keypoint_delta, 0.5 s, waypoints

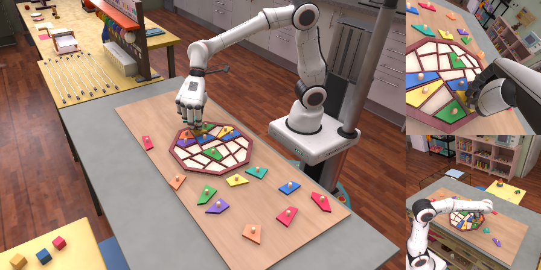R -33 733 1048, -1 100 -1, -26 -1 -96, 2, tips 21 54 177, 34 76 179, 9 78 178, -14 58 86, -31 57 78. Base. Camera 797, -1 60 80, 100 1 0

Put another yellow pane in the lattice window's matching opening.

R500507500500501496502501505t501505499i499497499m500498499r500500500l501500500 B500500500
